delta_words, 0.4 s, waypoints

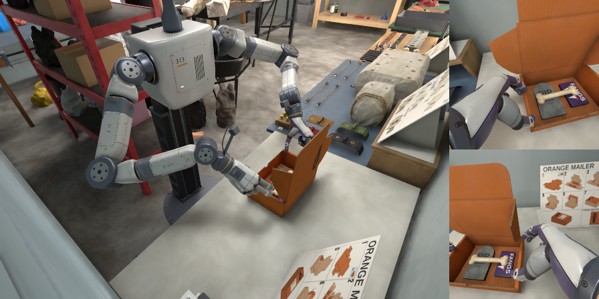R 89 637 571, 52 77 37, 58 0 -82, 75, tips 15 2 124, 24 92 126, 6 92 125, -10 40 66, -21 39 59. L 251 683 768, -34 86 -38, -81 -6 59, 56, tips 15 -11 124, 24 -83 126, 6 -83 125, -10 -40 67, -22 -39 60. Base. Camera 1555, -3 65 76, 100 5 0

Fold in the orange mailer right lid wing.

R down 25 away 5 tipnear 4 ccw 8 tipleft 8 open 1t500500500i500500500m500500500r500500500l500500500 L right 10 up 15 away 5 tipright 1 open 10t485505499i499495500m500498500r500500500l500500500 B500500500
